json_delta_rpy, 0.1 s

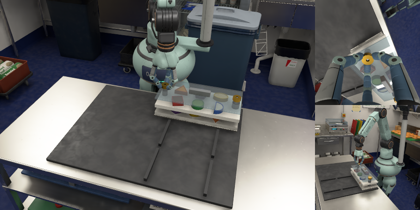R 387 130 120, -1 0 -100, -49 87 0, 23, tips 0 -20 147, 18 10 146, -16 9 146. Base. Camera 1255 361 711, -76 -23 -61, -29 96 0

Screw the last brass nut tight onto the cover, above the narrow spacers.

{"arm": {"rotation": {"roll": 0.1, "pitch": -0.1, "yaw": -12.3}, "grip": 0.06, "index": {"index_x": -0.5, "index_y": -1.0, "index_z": 0.0}}}
